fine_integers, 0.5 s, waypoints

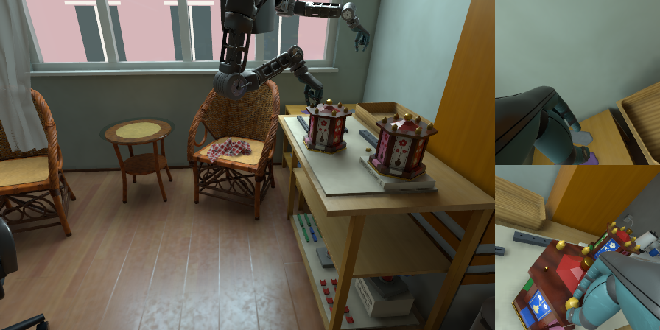R 287 -29 982, 0 0 -100, 96 -27 0, 7, tips 15 31 125, 15 62 125, 7 44 66, -10 40 58. L 500 596 1147, 0 0 -100, -87 -50 0, 14, tips 15 -26 124, 15 -68 126, 6 -44 74, -10 -40 66. Base. Camera 353 -1399 1375, -23 85 -47, 97 26 0
28693,-2910,98158,-24966,-19019,15,719,1487,3106,12452,1527,6230,12549,695,4419,6639,-984,4022,5825,49976,59597,114745,-27191,15701,67,1436,1496,-2634,12435,1543,-6751,12564,625,-4389,7421,-991,-3993,6577,0,0,0

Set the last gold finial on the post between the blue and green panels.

28816,-2922,100242,-24964,-19014,16,1569,1487,2506,12452,1527,6830,12549,596,4519,7059,-983,4004,6556,49978,59599,114739,-27191,15701,66,1385,1505,-2582,12435,1439,-6750,12569,606,-4356,7372,-991,-3993,6587,-2,8,2
